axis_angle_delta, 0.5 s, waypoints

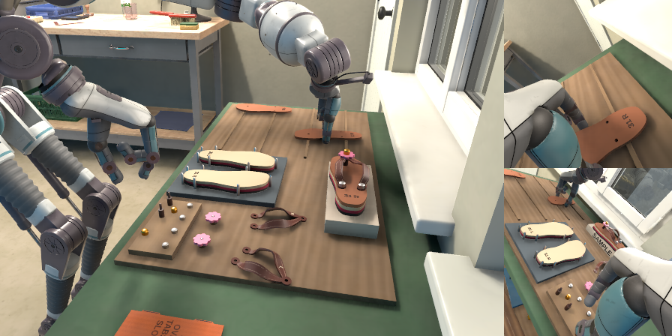R 533 -368 136, 0 0 -100, 85 53 0, 12, tips 22 35 153, 23 81 155, 8 55 93. L 841 150 32, 0 -1 -100, 10 -99 1, 37, tips 21 -19 153, 21 -99 155, 9 -54 85. Base. Camera 880 -910 464, -21 86 -47, 97 23 0

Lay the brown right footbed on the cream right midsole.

right position: 0.0 0.0 0.0; gripper: 1.2; thumb: 0.0 0.0 0.0; index: 0.0 0.0 0.0; middle: 0.0 0.0 0.0
left position: -0.7 -1.4 3.6; rotation: -0.07 -0.01 -1.00 7.5; gripper: 2.2; thumb: 0.1 -0.6 -0.1; index: 0.1 0.6 0.0; middle: 0.0 -0.1 -0.3
base: 0.0 0.0 0.0
